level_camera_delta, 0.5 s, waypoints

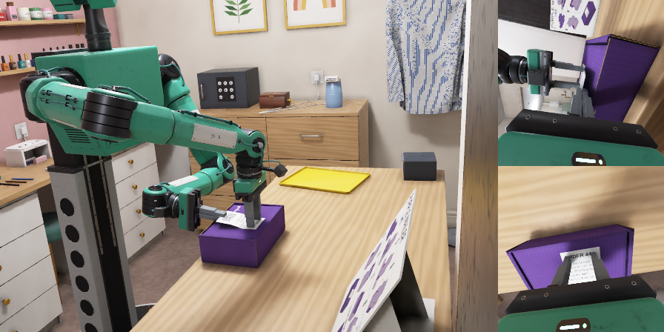R -27 496 1189, 0 100 0, -36 0 -93, 40. L -115 494 1224, 93 14 -35, -13 99 5, 0. Base. Camera 586, -2 28 96, 100 8 0

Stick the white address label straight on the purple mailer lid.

R499503500500500501500 L495498501500501500513 B500500500
